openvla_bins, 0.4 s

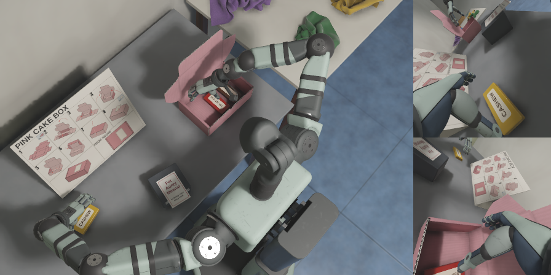R -8 -148 1607, -1 38 93, -100 5 -3, 81, tips 13 -11 103, 17 89 104, 3 89 106, -11 90 102. L -439 279 1520, -1 38 92, -48 81 -34, 81, tips 12 31 89, 18 -110 90, 3 -111 91, -11 -111 87. Base. Camera 1585, 2 -38 -93

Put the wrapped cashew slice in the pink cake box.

128 128 128 128 128 128 255 128 128 128 128 128 128 128 128 128 128 128 128 127 136 154 128 128 128 255 128 128 128 128 128 128 128 128 128 128 128 128 128 128 128
